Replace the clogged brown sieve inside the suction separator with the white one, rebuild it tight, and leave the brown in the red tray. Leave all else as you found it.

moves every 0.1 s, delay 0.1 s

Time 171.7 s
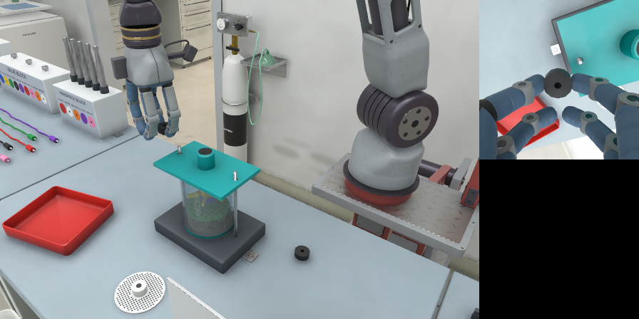C533 R462576399501600500557500418022t518480646i518518646m482510644r482490644e548486424

R474544516500497501500t500507497i500490496m500499499r500501499
R477547514500497501500t500508497i500488496m500497498r500503498
R481549511500496501500t500510497i500486495m500495498r500505498
R486552509500496500500t500512496i500484494m500494498r500506498
R490551506500496500500t500513495i500482493m500494497r500507497
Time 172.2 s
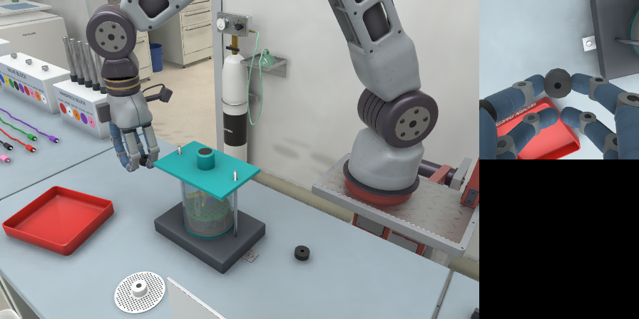C533 R449600406500600500563500422022t518481646i518518646m482508642r482492642e530494424

R494547504500497500500t500514495i500479492m500493497r500508497
R498538502500497501500r500507497
R500526501t500511495i500483493m500496498r500504498
R500516500t500507498i500490497m500499500r500501500
Rt500503499i500496499r500501500
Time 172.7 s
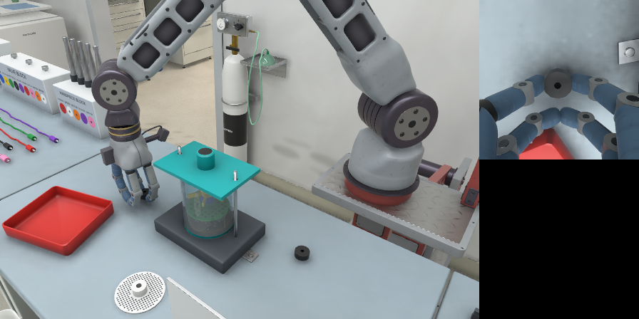C533 R446622408500600500567500426021t518481646i518518646m482507642r482494642e519503422

Rt500501500i500501500m500500499r500500499
Rt500499500m500500499r500500499
R500501500m500501500r500499500
Rt500499500i500500499m500501500r500499500
Rt500497500i500503500m500503501r500497501
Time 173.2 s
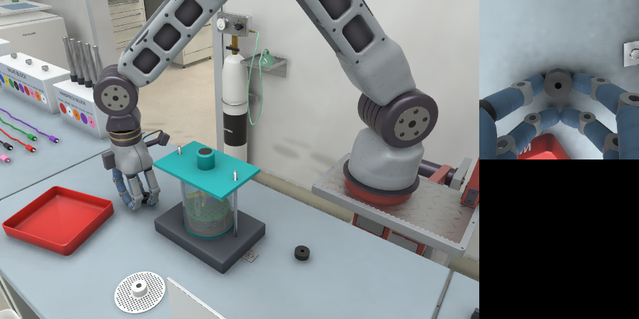C533 R446624408500600500567500426025t518479646i518520646m482508642r482493642e518503422

Rt500493500i500507500m500511502r500489502
Rt500492500i500507500m500515503r500485503
Rm500514503r500485503
Rt500499500m500509502
Rt500502500m500505501r500494501
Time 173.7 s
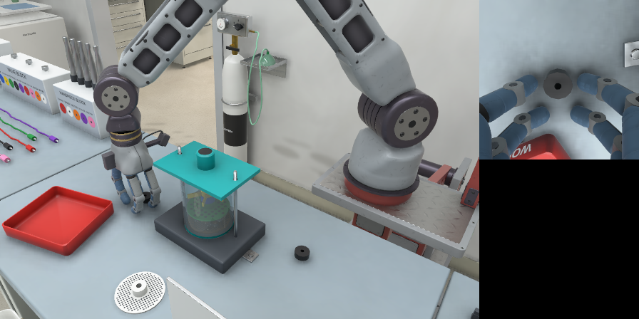C533 R446624408500600500567500426039t518471647i518526646m482521645r482479645e518503422

Ri500500501m500503501r500497501
Rr500498501
hold
hold
R500493500t500498500i500502500m500503500r500498500
R500484500i500503500
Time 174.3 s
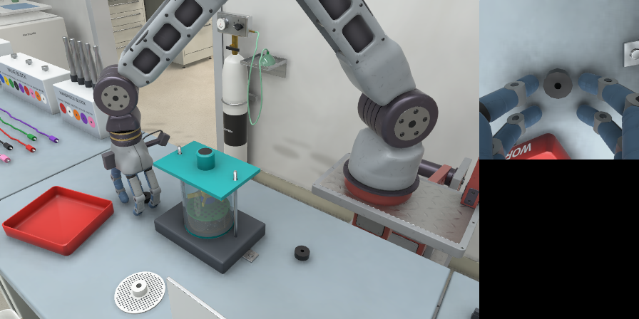C533 R446624408500600500567500426038t518473647i518527647m482526647r482473647e518503422

R500468500500499500500i500502500
R500456499500498500500
R502447498500497500500
R505445496500497500500
R512445492500497499500
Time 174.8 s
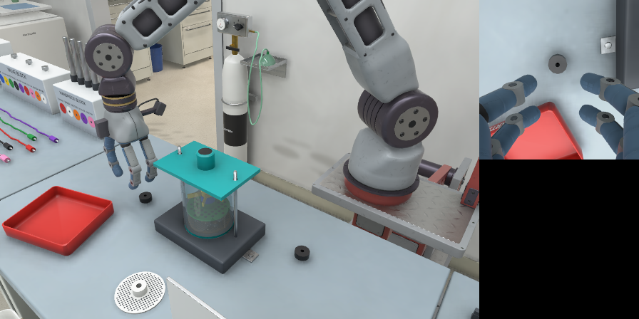C533 R446603408500600500569500428042t518471647i518529647m482529647r482471647e526497424

R520449487501497499500
R528456481501497500500
R535462476500497500500
R540470473500496499500
R543477471500496499500
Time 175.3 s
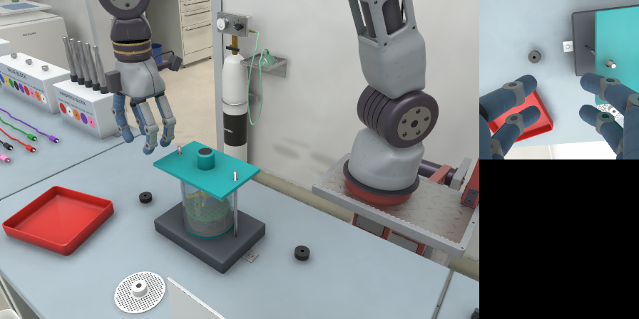C533 R460579399500600500573500432042t518471647i518529647m482529647r482471647e544487423

R544481470500497500500
R543484471499497500500
R535493476
R526504483500498499500
R515518490
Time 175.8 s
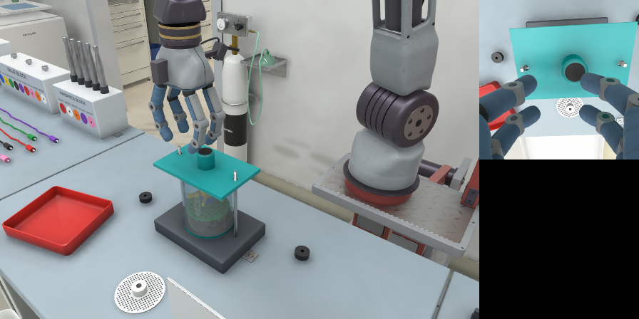C533 R481572385499600500577500436042t518471647i518529647m482529647r482471647e561482424

R506528496t500502500i500498500m500498500r500502500
R501527499t500505500i500494500m500495500r500505500
R500517500499499500500t500508500i500491500m500492500r500508500
R500508500t500510500i500489500m500490500r500510500
R500503500500500500500t500504499i500494498m500494498r500506498
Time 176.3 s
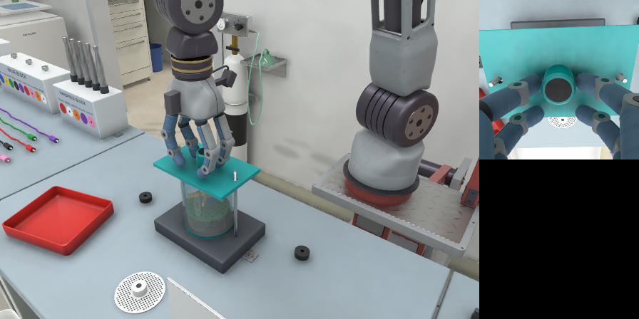C533 R484583383500600500578500437030t518477647i518523647m482524647r482477647e560482422

Rt500513495i500480492m500482493r500518493
Rt500523489i500467483m500470485r500529485
Rt500527487i500462480m500469483r500531483
Rt500529487i500461479m500478488r500522488
R500498500
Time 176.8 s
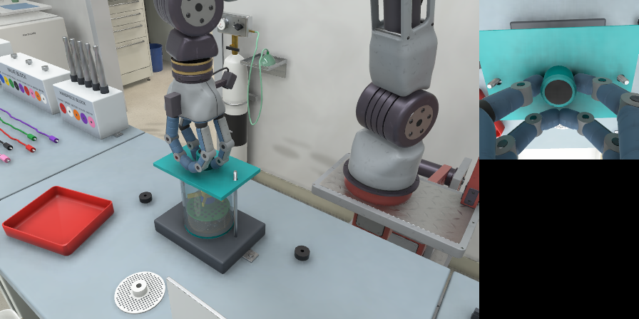C533 R484583383500600500578500437025t518480646i518521646m482505640r482495640e560482422

R500493500i500461479
R500486500
R500474499
R503465498
R511462495
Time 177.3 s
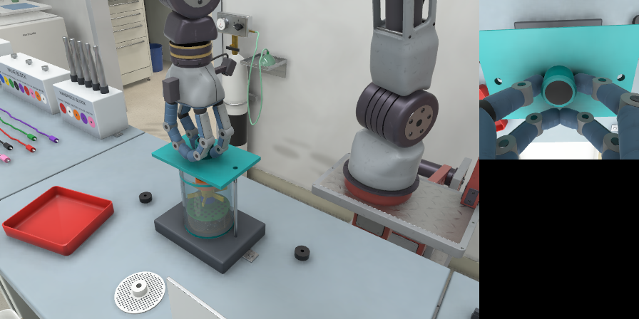C533 R484575383500600500578500437025t518480646i518521646m482505641r482495641e562482423

R519467491
R531480485
R540495480
R546508478
R547515478
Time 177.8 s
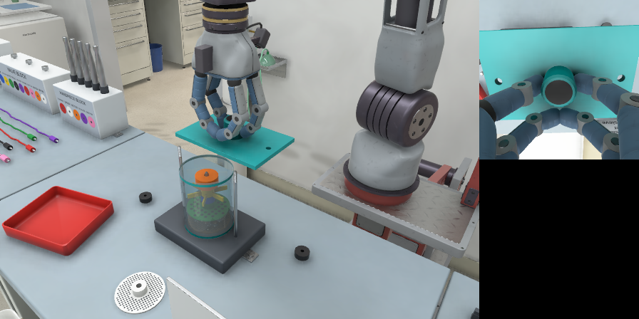C533 R499565376500600500578500437025t518480646i518521646m482505641r482495641e573479427

R547517478
R547517478
R547517478
R547517478
R546520478
